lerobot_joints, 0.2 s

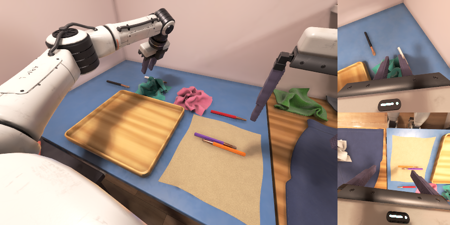R joints 121 21 -94 88 -62 98 -113, 436 -68 188, 0 0 -100, 0 100 0, 128. L joints 99 36 -95 50 63 -91 -88, 649 488 90, 17 52 -84, 98 -20 7, 34. Torso joints 202. Base. Head 32 42. Camera 141 44 397, 63 39 -67, 53 -85 0
{"right_j1.pos": 120.7, "right_j2.pos": 21.1, "right_j3.pos": -94.4, "right_j4.pos": 87.7, "right_j5.pos": -61.6, "right_j6.pos": 97.8, "right_j7.pos": -112.5, "right_grip.pos": 100, "left_j1.pos": 98.6, "left_j2.pos": 35.9, "left_j3.pos": -95.3, "left_j4.pos": 49.8, "left_j5.pos": 62.6, "left_j6.pos": -91.3, "left_j7.pos": -88.5, "left_grip.pos": 27, "t1.pos": 201.6, "forward.pos": 0.0, "left.pos": 0.0, "turn_left.pos": 0.0, "pan.pos": 32.0, "tilt.pos": 42.0}

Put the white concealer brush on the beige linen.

{"right_j1.pos": 120.7, "right_j2.pos": 21.1, "right_j3.pos": -94.4, "right_j4.pos": 87.7, "right_j5.pos": -61.6, "right_j6.pos": 97.9, "right_j7.pos": -112.5, "right_grip.pos": 100, "left_j1.pos": 96.0, "left_j2.pos": 34.2, "left_j3.pos": -97.6, "left_j4.pos": 45.5, "left_j5.pos": 57.0, "left_j6.pos": -84.6, "left_j7.pos": -89.5, "left_grip.pos": 27, "t1.pos": 201.6, "forward.pos": 0.0, "left.pos": 0.0, "turn_left.pos": 0.0, "pan.pos": 32.1, "tilt.pos": 42.0}
